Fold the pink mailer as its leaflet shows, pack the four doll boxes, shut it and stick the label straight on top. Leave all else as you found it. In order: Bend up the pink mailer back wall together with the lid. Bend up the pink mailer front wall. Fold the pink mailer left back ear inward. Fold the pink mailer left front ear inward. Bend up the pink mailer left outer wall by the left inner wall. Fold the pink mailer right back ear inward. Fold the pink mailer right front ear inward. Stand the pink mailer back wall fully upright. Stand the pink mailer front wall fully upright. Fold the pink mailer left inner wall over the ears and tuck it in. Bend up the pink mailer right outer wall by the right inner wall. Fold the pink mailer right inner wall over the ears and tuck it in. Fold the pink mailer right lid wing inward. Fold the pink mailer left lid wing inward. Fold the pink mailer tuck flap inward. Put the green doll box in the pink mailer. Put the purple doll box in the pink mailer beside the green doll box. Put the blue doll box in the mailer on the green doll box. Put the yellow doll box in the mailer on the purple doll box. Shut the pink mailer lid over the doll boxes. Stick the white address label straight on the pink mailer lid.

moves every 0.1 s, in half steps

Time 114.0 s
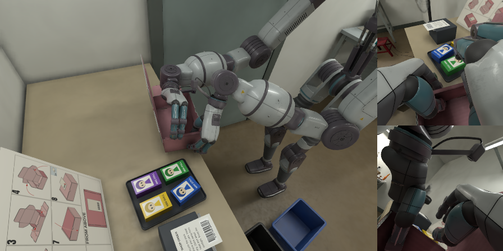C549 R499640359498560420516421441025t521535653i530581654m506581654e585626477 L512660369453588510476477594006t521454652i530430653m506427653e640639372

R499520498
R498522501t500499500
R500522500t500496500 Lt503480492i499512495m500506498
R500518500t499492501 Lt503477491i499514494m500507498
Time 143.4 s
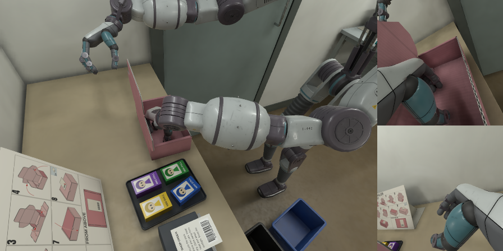C549 R431614413530559425407502464049t521523653i530593655m506593654e547584494 L482663381499600501562501422058t522480653i530402654m505402654e606604342

L503524497t499504501
R495496498 Lt499505501m501499500
R492494497
R490492496
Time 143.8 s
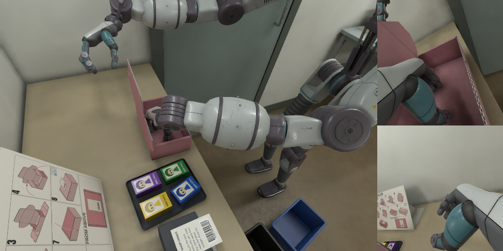C549 R431614413530559425407502464049t521523653i530593655m506593654e547584494 L482663381500600500562501422058t522480653i530402654m506402654e605604342

R491496495500498500500 Lt499506501i500499501m500499500
hold
R497500497500500500500 Lt499507500
Li500498500
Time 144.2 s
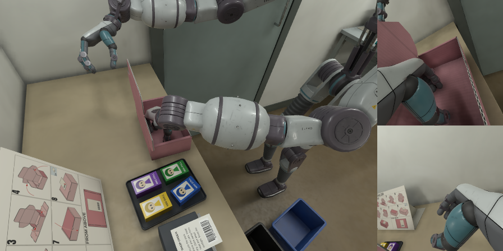C549 R430613413531559425407501463049t521523653i530593655m506593654e546583493 L482663381500600501562501422058t521480653i530403655m506401654e605604342

R496502500t500499500i500501500m500501500
R501526497 Lt499508500i501497500m500501500
R507554495i500501500m500501500
R509572494501500497500t500498500i500501500m500501500
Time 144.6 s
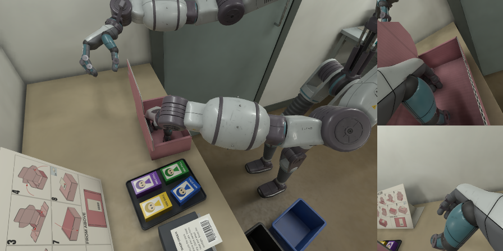C549 R431619412530559425407501463051t521522653i530594655m506594654e548585493 L482663381499600501562501422058t521481653i530403655m506402654e605604342

R509568496 Lt499508501i501497500
R519550503501502497500 Li501496500
R533534512 Lt499509501i500496500
R542516519500500500500
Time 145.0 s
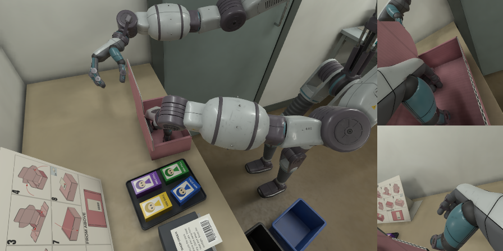C549 R436630413531559425407503464053t521521653i530594655m506595654e552593495 L482663381500600501562501422059t522481653i530402654m506402654e605604342

R548506522 Lt498509501
R550504516e542554554 Lt499509501
R551508509
R551510499 Lt499509500i500499500
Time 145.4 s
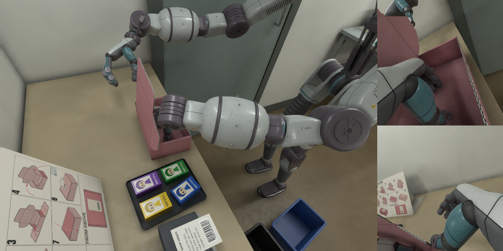C549 R448631418530559425407503464052t521522653i530594655m506595654e562605506 L482663381500600500562500422060t521482654i530400654m506402654e605604342

R550508486
R542500470t501497501 Li500500501
R529494456t502497501 Lt499509500
R513488447
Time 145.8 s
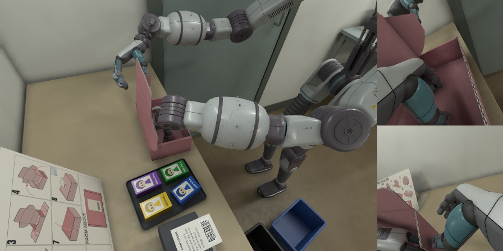C549 R457630412531559425407503464052t520522653i530594655m506595654e568612509 L482663381499600501562501422061t521483653i530401655m506402654e605604342

R501486445t502501500i500499500m500499500 Li500499500
R498490458t502503500i500498500 Lt499507500
R501500471t502509499i500495500m500498500
R501504482t503518497i500490498m500495499
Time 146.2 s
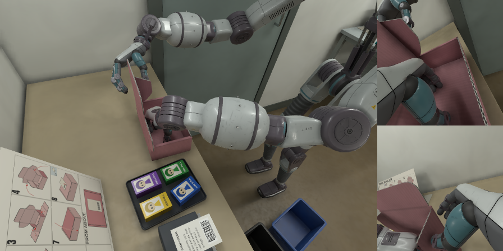C549 R458628404531559425407503463049t520523653i530592655m506594654e567611504 L482663381499600501562501422061t521483653i530401655m506402654e605604342

R500502485t503522495i500487497m500493498
R501504487t503524494i499485497m500490498 Li499500499
R501504487t502522494i499486497m501491498 Lt500506500
R501504487t502514496
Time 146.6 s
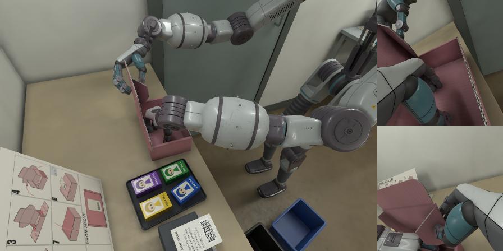C549 R459628401531559425407503464013t522547649i529578652m506583652e567612503 L482663381500600500562501422062t521485653i529402654m506403654e605604342

R500504489t502513496i500487497m500493499
R500504489t501510497 Lt500503501i500499501m500498501
R502504488t501511497m500495500
R501504487t501509497i500493498m500498500 Lt500496500i501502500m499500500
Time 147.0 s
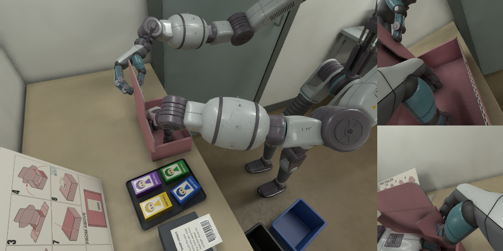C549 R460628400531558425407503464003t522550649i529572651m506576651e567612502 L482663381500600500562501422062t521485653i529403654m506402655e605604342

R499504487t501513496i500491498m500496500 Lt501491500i501504500m500502500
R499504487
R500504485t502513495i500488496m500496499
R500506485t502514495m500496499 Li500502500
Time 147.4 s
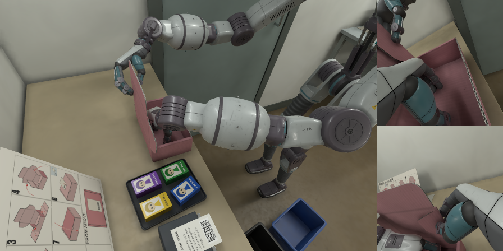C549 R459627399531558425407503464000t521552649i529571652m506574652e567612501 L482663380500600500562501422060t521485653i530405654m506404654e605604342

R501506487t502516494i500486495m500494498 Lt501494500i501500500m500499500
R500506489 Li500498500
R500506489t503517493i500486495m501493498 Lt500497500m500498500
R499506487i500485495
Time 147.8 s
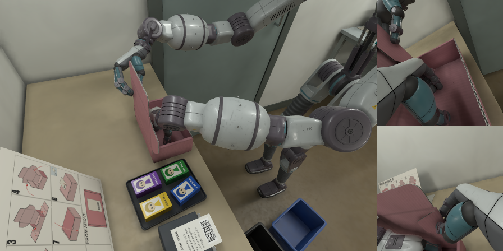C549 R459627398531558425407503464000t521552649i529571652m506573652e567612501 L482663380500600500562500422058t521483653i529406654m506404654e605604342

Rm500493498 Lt501498500i500497501
R498506490t503518493m500492497
R498506490 Lt501498500
R498506494
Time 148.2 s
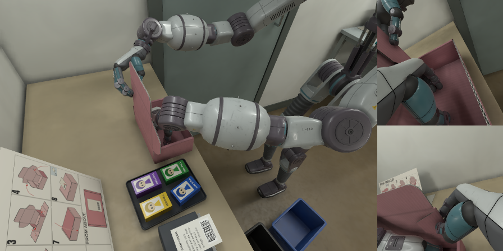C549 R459627397531558425407503464000t521551650i529570652m506573653e567611500 L482663380499600501562501422060t521484653i529405654m506403654e606604342

R499506498t502516494i500488495m500493497
R500506500t501510497i501492497m500495498
R498506501502500499500t501506499i501495499m500497499
R499508503t500503499i500498499m500499499
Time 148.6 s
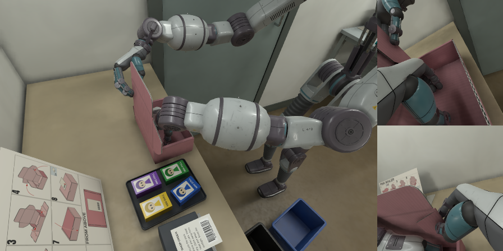C549 R460627397531559425407503464001t521551651i530570653m506573653e567611500 L482663380499600501562501422060t521484653i529405655m506403654e606604342

R497508503t500501500i499500500m500499500
R498506505t500500499m500500499
R496506506t500501499m500499499
R496508510t500501499i500499499m500499499
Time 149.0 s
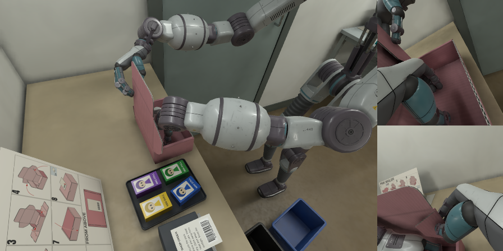C549 R460627398531559425407503464005t521548651i529572653m506575653e567612501 L482663380499600501562501422060t521484653i529405655m506403654e606604342

R496506517t500501499i500500499m500500499
R496506521t500498499i500503499m500503499
R496504523t500496500i500503500m500501500
R495504524t500491501i500506500m500505501
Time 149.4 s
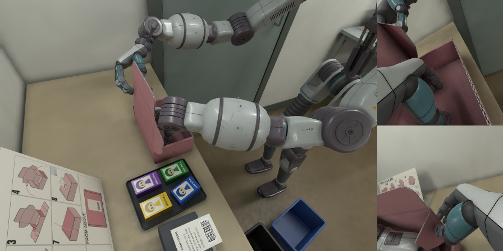C549 R460628402531559425407503464011t521546650i529577653m506578653e568612504 L482663380499600501562501421060t521484653i529405655m506403654e606604342

R493502525t500491502i500506501
R487502531t500490502i500510501m500507501
R481502538i500505501m500504501
R478494546t500493501i501505500m500506500
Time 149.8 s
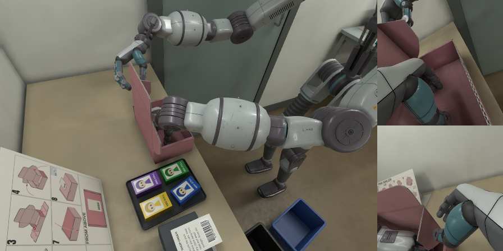C549 R458627409531559425407503464030t521535652i529586654m506584654e567611507 L482663380499600501562501421060t521484653i529405655m506403654e606604342

R475482549t500491501i501505500m500507500
R471472555
R469468556i500502500m500502500
R479480539
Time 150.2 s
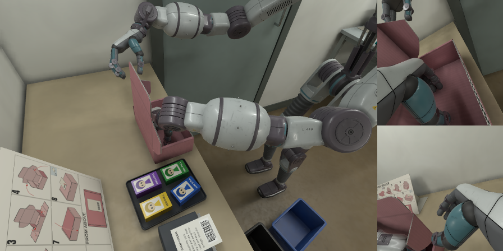C549 R453621420531559425407503464044t521526653i530591654m506591654e564607512 L482663380499600501562501421060t521484653i529405655m506403654e606604342

hold
R497506499
hold
R495504498
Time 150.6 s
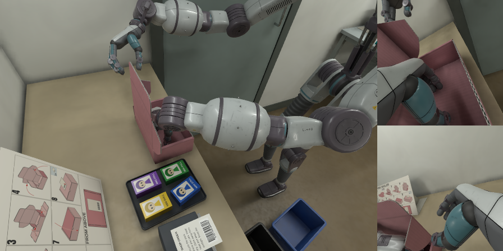C549 R452620422531559425407503464044t521526653i530590654m506590654e564606513 L482663380499600501562501421060t521484653i529405655m506403654e606604342

hold
L503506501
L506468504e512496478
R513506501499492509500t501499500i500501501m500501501 L509428505
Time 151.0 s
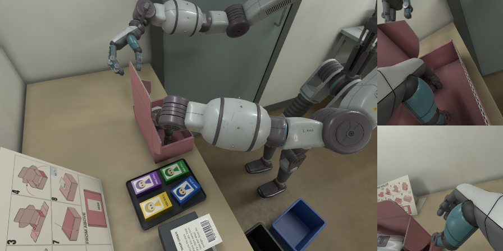C549 R451621422531559425407503464044t521526653i530590654m506590654e564607513 L483661381500600501562501421059t521482653i529403655m506403654e607605340

R551510507497474529500 L510400503t500501500i500499500m500499500
R582522510495462547500t500497500i500502500m500503500 L521412498503494501500t500497500i500502500m500503500
R590526504494462554500 L528436480502484499500t500495500i500504500m500502500
R586518493495466556500 L534450462502476499500t500499500i500501500m500501500
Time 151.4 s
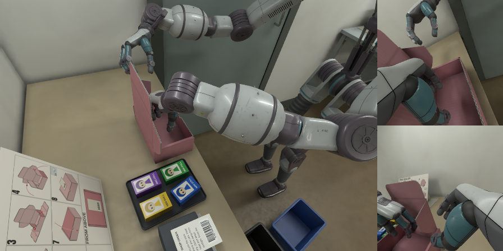C549 R465623424528566430421475444048t521524653i530592655m506593655e573615517 L486642379498600501566502425055t521479653i529405655m506404654e610602332

R580512480496468558500t500498500i500502500m500502500e554542517 L539462447502470499500t500497500i500503500m500502500
R579510472494470561500t500498500i500502500m500502500 L543472441500468500500t500495500i500506500m500506500
R578512468495472562500t500497500i500503500m500503500 L544474443499468498500t500491500m500509500
R561522460506474552500m500502500 L543472446501466497500t500489500i501507500m500511500
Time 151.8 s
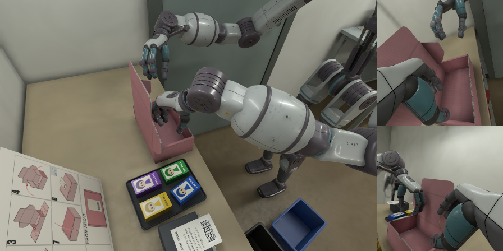C549 R483625418508574433458441431054t521521653i530595655m506596655e586625519 L496633366498600501584502445041t521472653i529411655m506412654e625603319

R536536444528478532500 L539474447502466499500t500490500i501507500m500506500
R513552430547484515500 L535478447500460496500t500500499i500502500m499500500
R496564422557490507500 L531482444500450489500t500495499i500506499m500502500
R490568418561492506500 L529482445499444487500t500496499
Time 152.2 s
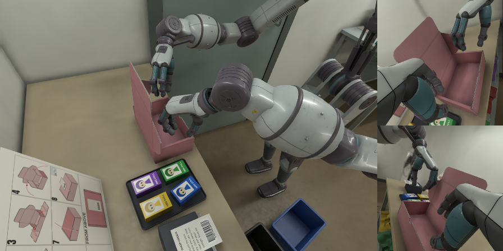C549 R486635406504591458472461412055t521520653i530596655m506596655e577619515 L503628356501600501596499471031t522467653i530416655m506415654e632603315

R490568418561492507500 L526480448498440486500t500498500i500502500m500501500
R493566429552494507500 L525480449500440485500t500505500i500495500m500497500
R496564452536496505500 L522480452500440485500t500510501i500491500m500493500
R496564476520496502500 L517482456501442487500t500505501i500497500m500498500
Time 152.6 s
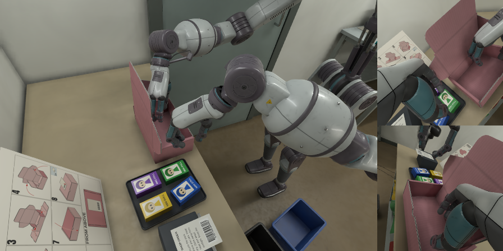C549 R484650392501600495478495403055t521520653i530596655m506596655e565610500 L509623345510599505598489516034t522469653i530414654m506414654e633603314

R496562491508496503500 L504480462505448491500t500505500i500496500m500497500
R497558497501496502500 L491480467518462501500t500505500i500495500m500495500
R498560501498496501500 L480482472534480519500m500495500
R499550498 L472486475545492531500
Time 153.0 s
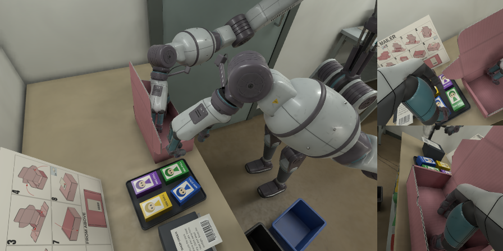C549 R483663392500600498481498402055t521520653i530596655m506596655e566611495 L507618338505597522590486541046t521475653i530409654m506408654e634605315

R501526497 L463486478548496539500
R502518499 L454488482549496541500
Rt501502500 L448492484550496538500
L442492485550496538500
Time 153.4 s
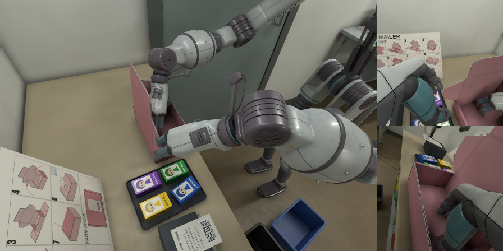C549 R483664391500600499482499402057t520518653i530596655m506596655e566611494 L498614335479581555591496541048t521476653i530408654m506408654e640613321

Rt502503500 L437494484546496538500
L430498483535496529500t500501500m500499500
Rt502503500 L419498481
L410496481504498505500t500501500i500499500
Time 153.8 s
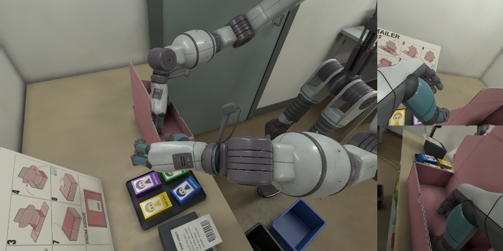C549 R483664391499600500482499402057t520518653i530596655m506596654e566611494 L480611332464559572591503542049t521477653i530408654m506407654e628614329

Rt502504500 L404498481
Rt502504500 L420502485
L456502492
Ri499500500
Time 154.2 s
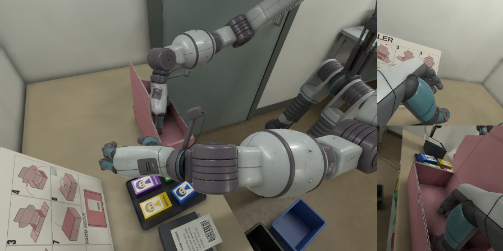C549 R482664391500600499482499402057t521519653i530596655m506596654e566611494 L468611329464559572590503543050t521477653i530407654m506407654e618608331

Rt502505500
hold
Rt503505501m501499500
hold
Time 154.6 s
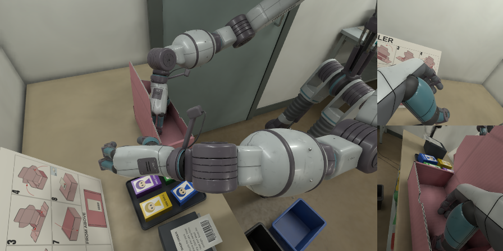C549 R483664391500600499482499402057t521519653i529596654m506596654e566611494 L468611329463559572590504543050t521477653i530407654m506407654e618608331

L493500499
Rt502505500 L493500499
Ri501500500m499501500 L493500499
hold
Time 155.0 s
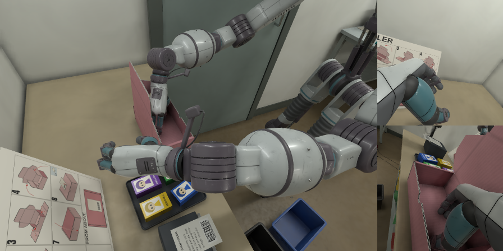C549 R482664391500600500482500402056t521520654i529596655m506596654e566610494 L467611329463559572590504543050t521477653i530407654m506407654e618608331

hold
hold
L502532504t500501500i500499500m500499500
Rt502505499 L504560509502498499500t500502500
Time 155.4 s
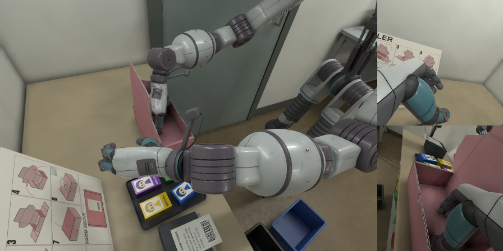C549 R482664391500600500482500402056t521520654i530596655m506596654e566610494 L467615329463559572590504543051t521477653i530406654m506406654e618608332

L506576515503498497500i500498500m500498500
L507568512m500499500
L518552517
L532536519499498498500
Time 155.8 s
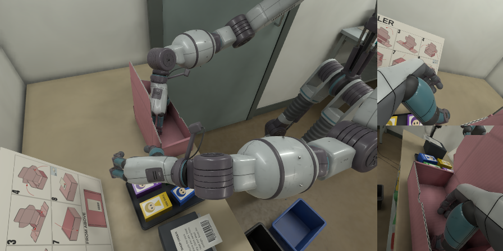C549 R482664391500600499482499402056t521519653i530596654m506596654e566611494 L471627333463559572590502544053t521478653i530405654m506405655e622614335

Rt502506500i499500500 L544518519
L549510519
L548510523t500501500
L544514529502502499500
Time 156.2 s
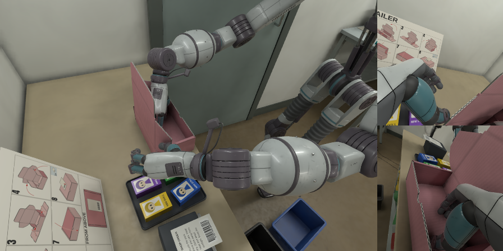C549 R483664391499600499482499402056t522520653i529596654m506596654e566611494 L482629338463559571589502545052t521478653i530405654m506405655e633621335

L535514538t500502500
Rt501506500 L523510547
L507504553t500505500
L490496554
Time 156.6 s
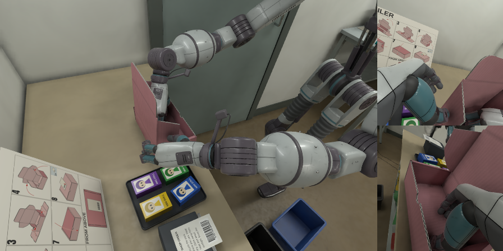C549 R483664391499600500482499402056t522519653i529596654m506596654e566611494 L486630348463559572590502545052t521477653i530405654m506405655e640626338

Rt501507500 L472488548t500506500
L462484539t501500501i500501500m500502500
Rt500507500 L468488528t502497500m500501500
Ri501499500 L480496519t502489499i500505499m500503499
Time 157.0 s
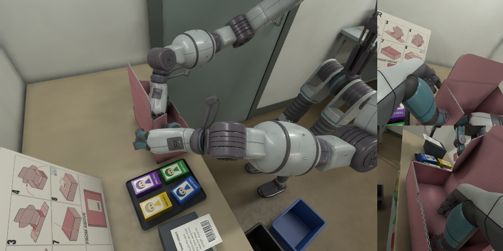C549 R482664391500600500482500402056t522520653i529596654m506596654e566611494 L480627355464559572590502544052t520478653i530406654m506406654e634625342

Ri501499501 L489502515t502489499i500506499m500503499
Rt500506500 L490502513t502496500i500502500m500501500
Rt500506500 L490502513t502498500i500502500m500502500
L491502510t502499500i500502500m500502500
